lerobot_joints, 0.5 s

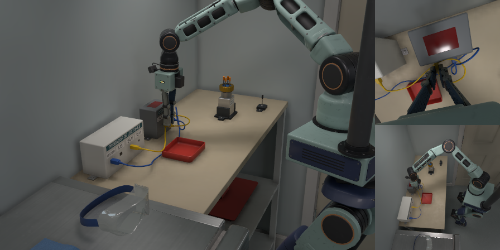R joints 17 55 52 88 -48 59 30, 576 155 74, 4 2 -100, 30 -95 0, 11. Torso joints 358. Base. Camera -446 1107 652, 64 -66 -40, -72 -69 -2
{"j1.pos": 17.0, "j2.pos": 54.6, "j3.pos": 51.7, "j4.pos": 88.3, "j5.pos": -48.4, "j6.pos": 58.5, "j7.pos": 30.2, "grip.pos": 8, "t1.pos": 357.6, "forward.pos": 0.0, "left.pos": 0.0, "turn_left.pos": 0.0}

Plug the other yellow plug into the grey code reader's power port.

{"j1.pos": 16.7, "j2.pos": 55.0, "j3.pos": 51.5, "j4.pos": 87.5, "j5.pos": -48.3, "j6.pos": 58.7, "j7.pos": 29.9, "grip.pos": 0, "t1.pos": 357.6, "forward.pos": 0.0, "left.pos": 0.0, "turn_left.pos": 0.0}
